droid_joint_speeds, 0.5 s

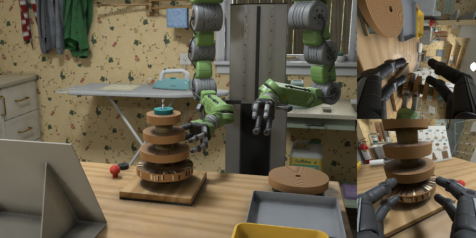R joints -24 -34 36 86 88 57 -22, 538 -194 978, 90 -40 -19, -41 -91 -2, 69, tips 18 -42 146, 18 42 146, -18 43 147, -18 -42 147. L joints -44 -31 5 130 111 57 40, 447 53 1032, 96 -9 -27, 27 -3 96, 38, tips 18 28 146, 18 -27 146, -18 -27 146, -18 27 146. Torso joints 790. Base. Camera 1856 139 1391, -94 -25 -24, -25 97 -2

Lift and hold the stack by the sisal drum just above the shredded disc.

[0.06, 0.19, -0.24, -0.12, -0.51, -0.20, 0.54, 0.45, 0.000, 0.000, 0.000, 0.000, 0.000, 0.000, 0.000, 0.000, 0.000, 0.000, 0.000, 0.000, 0.00, 0.00, 0.00, 0.00, 0.00, 0.00, 0.00, 0.70, 0.000, 0.000, 0.000, 0.000, 0.000, 0.000, 0.000, 0.000, 0.000, 0.000, 0.000, 0.000, 0.000, 0.000, 0.000, 0.000]
